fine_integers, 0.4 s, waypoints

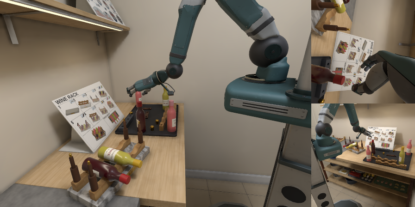R 569 185 242, 75 -25 -61, 40 91 12, 54, tips 15 12 124, 21 81 125, 4 82 126. Base. Camera -11 713 462, 62 -71 -34, -77 -64 -4
56924,18491,24159,5241,21658,-971,5395,1505,1219,12432,2110,8054,12500,371,8172,12580,0,0,0

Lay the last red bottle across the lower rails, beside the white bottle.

57749,16482,22227,3438,19927,-2098,5403,1540,1183,12431,2106,8008,12500,372,8157,12578,3,0,0
